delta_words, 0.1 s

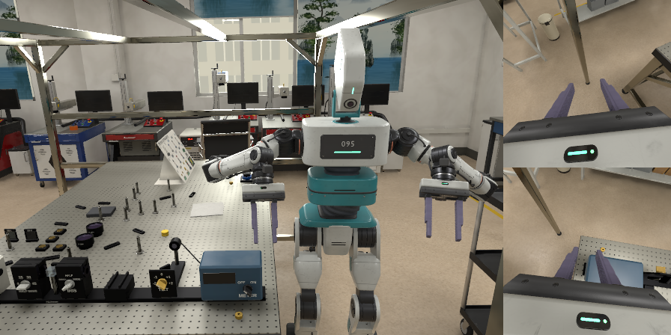R 28 521 968, 1 84 -54, -100 1 -1, 44. L 543 509 948, -22 74 -63, -95 0 32, 65. Base. Camera 741, -1 29 96, 100 2 0

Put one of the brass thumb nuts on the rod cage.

R left 1 up 1 away 2 tipaway 0 L up 1 away 1 tipaway 0 B523501523
